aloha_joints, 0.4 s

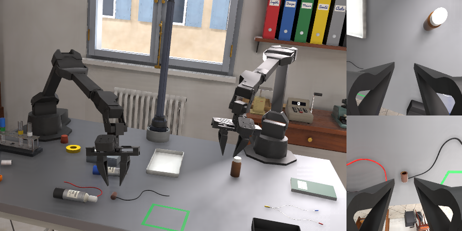R joints 42 42 62 -7 60 47, 514 -91 46, 27 11 -96, 3 99 12, 34. L joints 32 7 101 5 67 34, 387 247 119, 2 -11 -99, -7 99 -11, 34. Camera 1418 67 527, -96 -1 -28, -3 100 9
[0.556, 0.127, 1.770, 0.088, 1.176, 0.597, 0.51, 0.730, 0.726, 1.088, -0.118, 1.050, 0.820, 0.52]

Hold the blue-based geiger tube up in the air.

[0.555, 0.126, 1.771, 0.089, 1.175, 0.594, 0.52, 0.730, 0.733, 1.088, -0.120, 1.032, 0.821, 0.52]
